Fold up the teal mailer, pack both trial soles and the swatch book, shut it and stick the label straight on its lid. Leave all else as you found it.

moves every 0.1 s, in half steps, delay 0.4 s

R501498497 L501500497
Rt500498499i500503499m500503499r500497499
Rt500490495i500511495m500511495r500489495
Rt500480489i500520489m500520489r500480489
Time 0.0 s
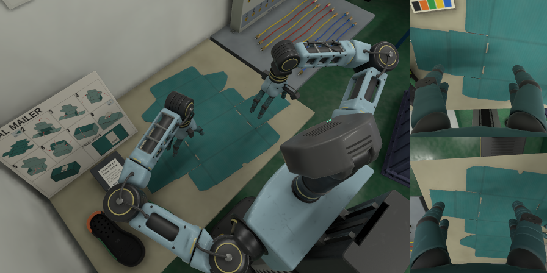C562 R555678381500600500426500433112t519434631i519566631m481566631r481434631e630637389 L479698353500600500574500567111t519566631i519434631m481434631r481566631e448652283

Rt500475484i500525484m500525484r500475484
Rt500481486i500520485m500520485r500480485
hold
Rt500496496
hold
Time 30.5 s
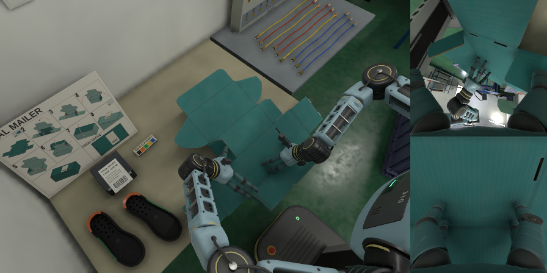C562 R570726348471591530572500570112t519434631i519566631m481566631r481433631e639651381 L527699322569570521454519587111t519591616i519406613m481406613r481595612e510632243

L522534543
Rm500499500 L518526531r500499501
Rr500502501 L511516517t499504497r500503498
Lt499505496
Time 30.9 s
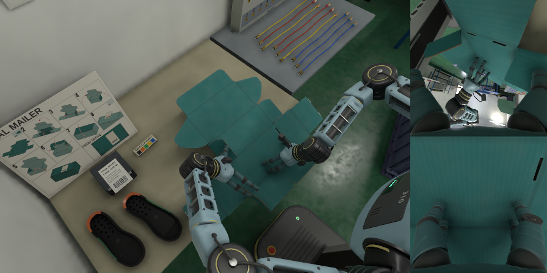C562 R570726348471591530572500570112t519434631i519566631m481567631r481433630e639651381 L528702326569569521455519587111t519591616i519406613m481406613r481594613e510633247

Rm500498501 Lt499504496
Rt500500501i500499501 L500494500t500488508i500512508m500512508r500488508
Rt500499500m500498501r500503502 L498478497t500486509i500513509m500513509r500486509
R500508504499500498500i500500501 L497462495500508504500t500487509i500513508m500513509r500488507
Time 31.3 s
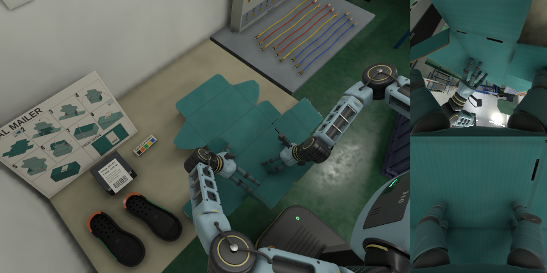C562 R570725348471591530572500570112t519435632i519564632m481567630r481433630e639651381 L530705329569570521454519587111t519594613i519406613m481406613r481594613e511635251

R500508504495500496500t500500499m500497501 L497452495505522511500t500487508i500512507m500512508r500490505
R499506506488498489500i500501500 L495448496508534521500t500488508i500511507m500511507r500490507
R500506507481498481500i500501499 L495446496512542526500t500487508i500513508r500488508
R501504509477498475500m500498502 L495446496511546529500t500495503i500511507m500508504r500488507
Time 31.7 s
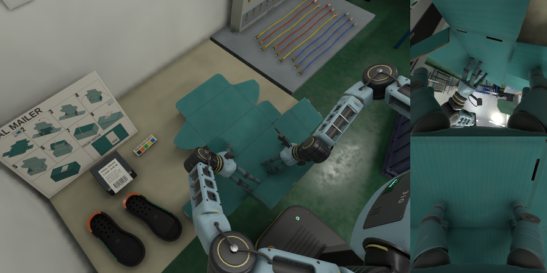C562 R570725348471591529572500570112t519434632i519564632m481567631r481433631e639651381 L530702329568570521455518587111t518583621i519417621m481416620r481583621e511634250

R501504509472498471500r500504502 L497446495511546529500t500494503i500505503m500507504r500493504e508454516
R501504509469496470500i500502499 L502446496509546530500i500504502r500495503
R501504509468496468500 L512446497511546529500m500504503
R500484512471496473500t500489493i500515491m500511493r500492495 L524450501511548529500t500498501i500506503m500504502r500495502
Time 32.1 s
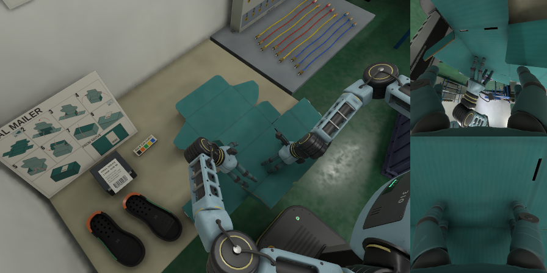C562 R570725348478595523571500570112t519434631i519564632m481566631r481433631e639650381 L529695328563576513470510595111t518570629i519428628m481426627r481573627e511630250

R498444515t499473482i500531479m500528481r500476484 L538458504511548529500t500488504i500519506m500518505r500481505
R495400518490498495500t499467476i500535474m500536473r500468476 L548468508512546530500t500500501i500500501m500502501r500499500
R494370516496502500500t500481486i500521485m500523483r500477483 L556480510512546530500i500496499r500503499
R498366520490510504500t500495496i500508494m500509493r500490492 L558494508512546530500t500506498m500493498
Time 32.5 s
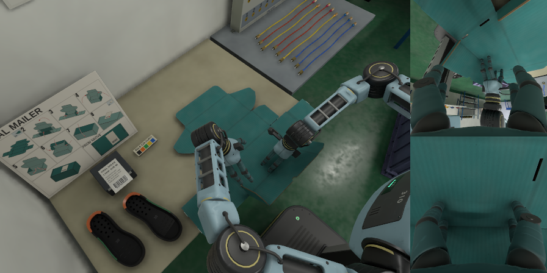C562 R570724349497600505571499571112t519432630i519566631m481565632r481432630e637649381 L529685327550587502498499600111t518566631i519434631m481432631r481566631e513620252

R507376526479526508500i500500499r500499499 L554508511511546529500i500496498
R522394543466538514500i500499501m500498501 L548522512511546529500
R545420559461546517500r500501501 L541534512511546529500e518486536
R568448573458550520500 L534542509511546529500e517488534
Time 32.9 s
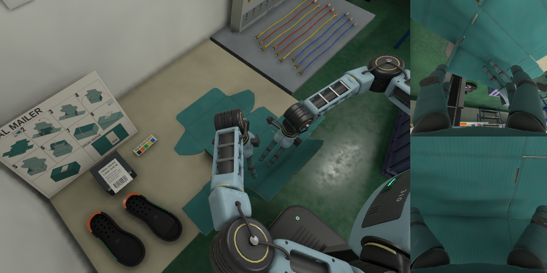C562 R569707352499600499571502570112t518405613i519596612m481596611r481404611e639642383 L537682329534594496526495596111t518566632i519435632m481436632r481564632e515614255

R584474579457550518500m500501499 L529546508513546527500
R586484587458554520500r500494494 L524560501510546527500r500485507
R587490592456558521500r500487488 L526576500506544525500r500472515
R593500586455558519500r500490491 L523590507506534520500
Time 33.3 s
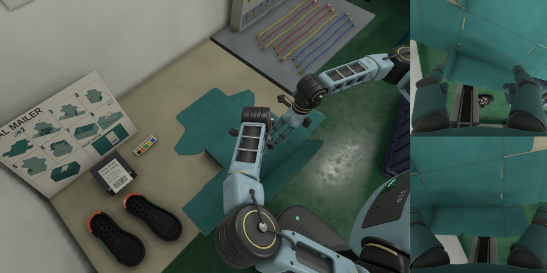C562 R575692359488597481584520551112t518405612i519595612m481591615r481411618e656639387 L543686331516599497550495586111t518566631i519434631m481434631r481579625e518611261

R594516577455554519500r500497497 L525606510r500493503
R584538561457552518500r500499499 L527620504r500501500
R565568532460552519500r500501501 L523624492
R543592501461550517500 L520614483503500501500e509552532
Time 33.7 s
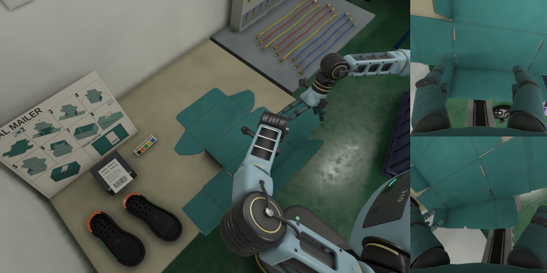C562 R589690373469588465591538517112t518405612i519595613m481593614r481406613e682640385 L547697333503600499569499572111t518566631i519434631m481434631r481565631e520613267

R525606477461548517500 L511592484e508542523
R514612463466540514500 L506564487504500502500
R508616457479526508500 L503534493506500506500
R505608456 L501514494512500511500
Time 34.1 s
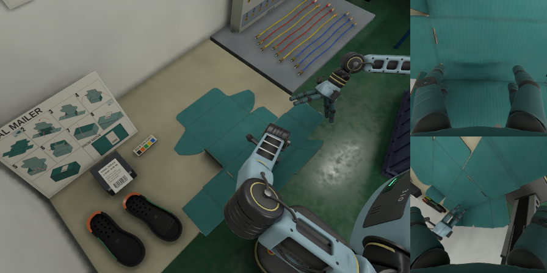C562 R600699381449574457586548480112t518405612i519595613m481593614r481405612e698640378 L551717333500600499572500570111t518566631i519434631m481434631r481566632e522622274

R502590463 L502510492518500517500e499500498
R500562474 L502512492523500521500e498508497
R500534486e489510505 L502512492526500526500m500501500e493520493
L503512493527500528500t501499500e496524498
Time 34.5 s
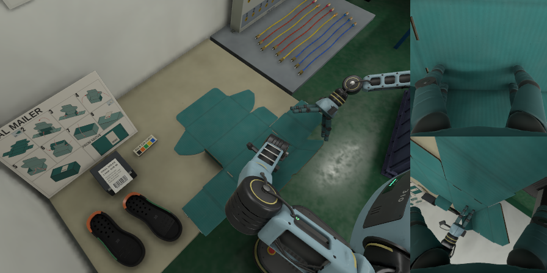C562 R602718375436564457577548458112t518405612i519595613m481593614r481405612e699644376 L552724332497600503572500570111t518566631i519434631m481433631r481566631e523624276

L503512493527500528500r500499500
L501512494525500524500
L501512497521500518500
L499510498515498512500r500499500
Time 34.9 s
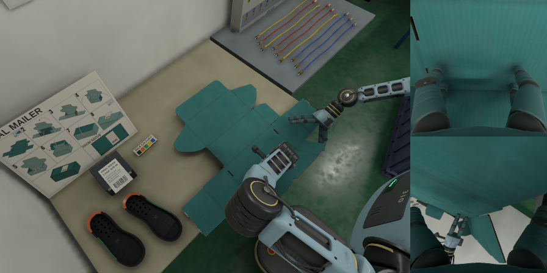C562 R602726372436564457577549458112t518405612i519595613m481593614r481405612e697647377 L552725331484597516572500569111t518567631i519434631m481434631r481567631e522625275

Lt500499501
Lm500502501
L496508498501500502500
hold
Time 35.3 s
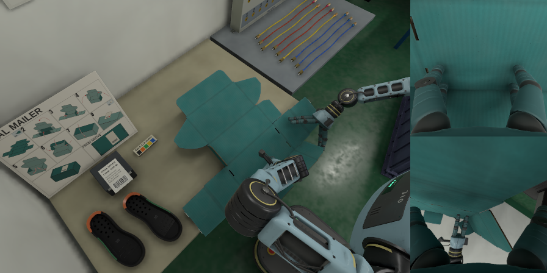C562 R602726371436564457577548458112t518405612i519595613m481593614r481405612e698647377 L553726331473592528572500569111t519566631i519433631m481433630r481566631e522627276

Lt499499500i500502501m500503501
hold
Li500502501m500503502
R496500498
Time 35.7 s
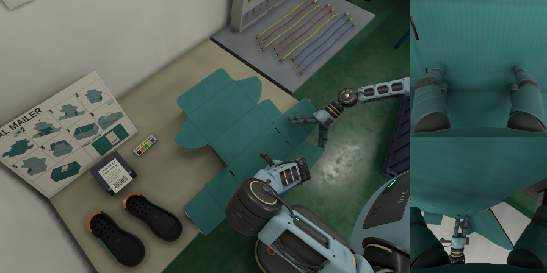C562 R602726371436564457577548458112t518405612i519595613m481593614r481405612e697647377 L553726331471591530572500569111t519566631i519433631m481433630r481566631e522628276

R494500499 Li500502501r500499501
hold
Li500503501m500503501
hold
Lm500503501
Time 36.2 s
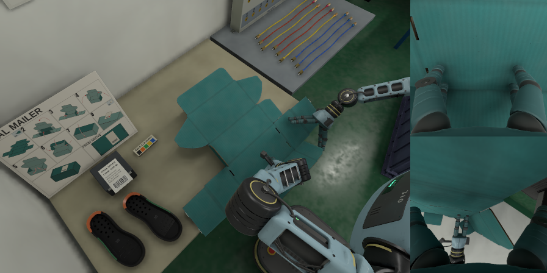C562 R602726371436564457577548458112t518405612i519595613m481593614r481405612e697647377 L553726331471591530572500569111t518566631i519433631m481433631r481566631e523628276

Lm500503501
R495500496500502500500 Lt500498501
R473502484498504501500
R446500471498506501500
R439478482
R446452508 Lm500504501
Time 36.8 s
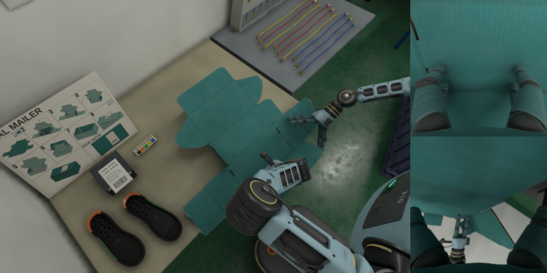C562 R602726371436564457577548458112t518405612i519595613m481593614r481405612e697648377 L553726331471591530572500569111t518566631i519434631m481434631r481566631e523628276

R453432530497506499500e481482512
R448426533492512498500e480480513
R436430526485522495500
R427440516479530492500 L496508500
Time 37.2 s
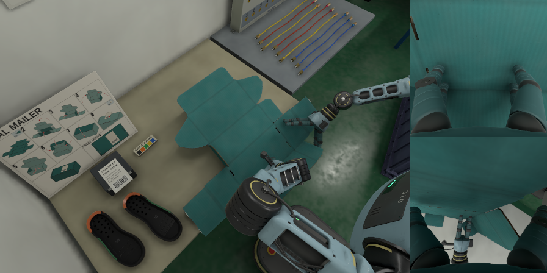C562 R595726368435563458576548456112t518405612i519595613m481593614r481405612e694649379 L553726331471591530572500569111t519566631i519434631m481434631r481566631e522628276

R422460493475534490500m500501499 Li500503501
R421484469473534491500 Lr500498501
R432508449480524494500
R446524437
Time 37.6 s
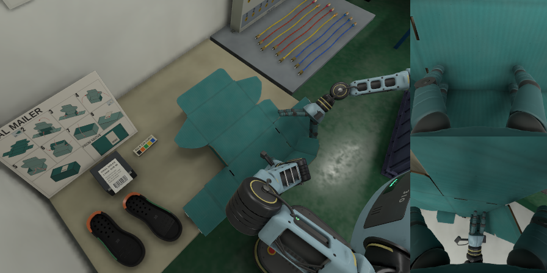C562 R587715374434563459574546451112t518405612i519595613m481594613r481405612e690647381 L553726331471591530572500569111t519566631i519434631m481434631r481566631e522627276

R465530442
R479530452
R491520470500502500500
R496512483i500499501 Lm500504502
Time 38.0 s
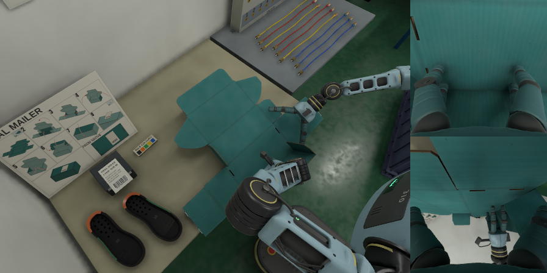C562 R573711369430560462565533432112t518405612i519595613m481595612r481405612e681648384 L553726331471591530572500569111t519566631i519434631m481434631r481566631e523627276

Ri500498502
R499502498 Lr500498500
R506496513502500503500i500497502
R515490531505496504500 Li500504502
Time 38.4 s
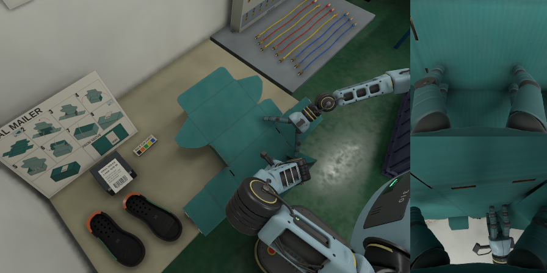C562 R570715362430560462564532431112t518405612i519596611m481594613r481405612e678650384 L553726331471591530572500569111t519566631i519434631m481434631r481566631e523627276

R540488548509490506500i500497502 Lm500505502
R563490555513486509500
R583508526514482510500i500502498
R586526486515482512500i500504497 Lr500498501
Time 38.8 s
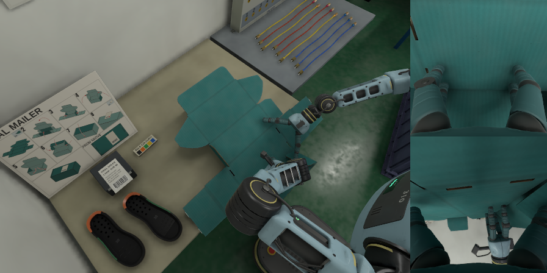C562 R571715363429560463564533431112t518405612i519595612m481594613r481405612e679650384 L553726331471591530572500569111t519566631i519434631m481434631r481566631e523627277

R573534458513484509500
R552530451512488507500
R517518456
R487508461
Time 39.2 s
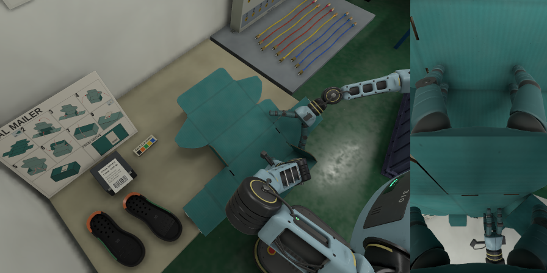C562 R579714370430559461567539437112t518405612i519590616m481594613r481405612e686649382 L553726331471591530572500569111t519566631i519434631m481434631r481566631e523627277

R465502463500498500500 Li500504501
R455498467 Lr500498502
R455490486
R454482506m500498502e466500514 Lt500498500
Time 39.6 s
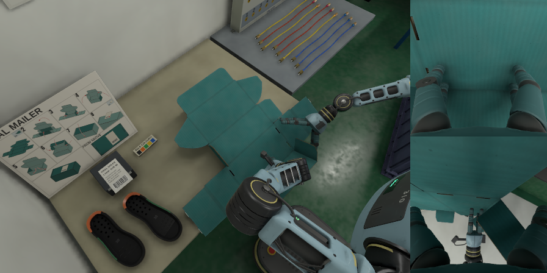C562 R589719362430559460570547446112t518405612i519594613m481594613r481405612e693649379 L553726331471591530572500569111t519566631i519434631m481434631r481566631e523627277

R450478522e466498514
R454478532m500494506
R474486531m500492508 Lt500501500r500502499
R501498528m500491509 Lm500502500
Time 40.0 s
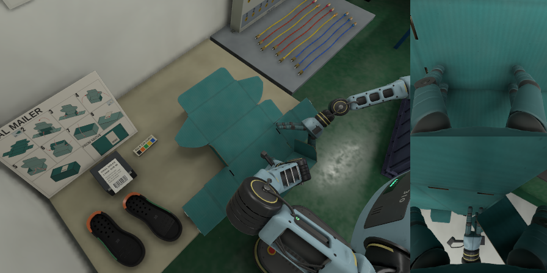C562 R584719359431559458572546448112t518405612i519594613m481598609r481405612e688651381 L553726331471591530572500569111t518564632i519434631m481434631r481564632e522627276

R533502536m500490509 Li500506502m500499499r500502498
R554500551m500491507 Lt500502500m500498499
R557488568495502492500m500496503 Li500505502m500497499
R546480573487500480500m500502498 Lm500496499
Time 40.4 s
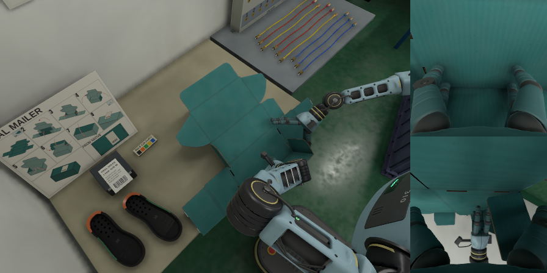C562 R579715364432560457573545448112t518405612i519594613m481598609r481405612e685650382 L553726331471591531572500569111t519564631i519433630m481437632r481565632e522627276

R531476575482498469500m500505496
R522478571479496463500m500505496 Lt500502499m500496499
R514484552485496472500 Lr500501500
R507490529 Lm500495498
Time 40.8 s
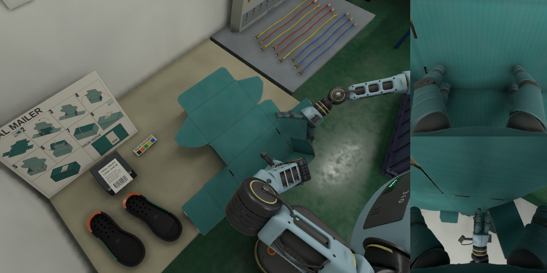C562 R586715371431559459571545446112t518405612i519594613m481589617r481405612e691648380 L553726330471591530572500569111t519565632i519434631m481437632r481566631e523627276

Lt500503499
R498496501501500497500 Lm500494498
Lt500503498
Li500504502m500494498
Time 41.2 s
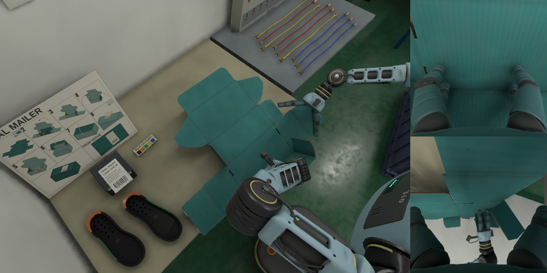C562 R591712383444566450579525444112t518405612i519594613m481593614r481405612e687647382 L553726331471591530572500569111t518565632i519434631m481436632r481566631e523627276

Lm500493497
hold
R500500512496500493500 Lt500504499
R504498536488498481500 Li500505502m500493497
